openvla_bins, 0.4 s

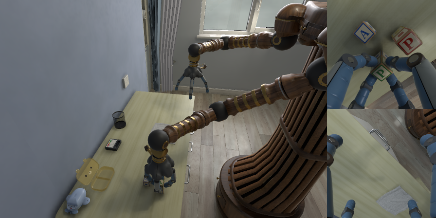R 204 -142 1331, 2 82 57, -20 56 -80, 195, tips 0 -110 179, 109 0 179, 0 109 179, -109 0 179. L -14 351 873, 2 82 57, 20 -56 80, 31, tips 0 26 179, 26 0 179, 0 -24 179, -25 0 179. Camera 1588, -2 -82 -57

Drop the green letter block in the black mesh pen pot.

128 128 128 128 128 128 255 128 128 128 128 128 128 128 128 128 128 128 128 127 116 119 128 128 128 18 128 122 125 120 128 123 128 137 123 137 128 123
